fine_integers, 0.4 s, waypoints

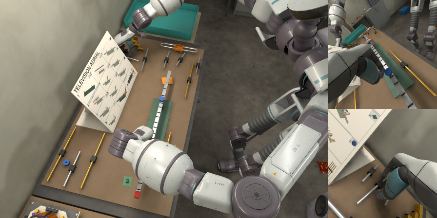R 765 -521 45, 0 0 -100, 100 2 0, 34, tips 21 20 154, 22 95 155, 9 54 93. L 699 153 111, 0 -1 -100, 50 87 -1, 0, tips 16 -58 148, 25 -69 153, 9 -54 88. Base. Camera 730 688 1119, -11 -59 -80, -99 13 5
76474,-52142,4471,-22030,-22394,-9,3366,2094,2037,15355,2165,9483,15469,891,5402,9324,69883,15324,11139,8130,30330,-136,0,1649,-5753,14776,2529,-6854,15345,884,-5379,8819,0,0,0

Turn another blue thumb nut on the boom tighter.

76474,-52142,3071,-22760,-21637,-7,2419,2133,2697,15356,2222,8700,15470,893,5403,9335,69141,15824,11739,3768,31224,68,2168,2006,-2842,15179,2372,-8739,15579,883,-5388,9283,8,-9,-3
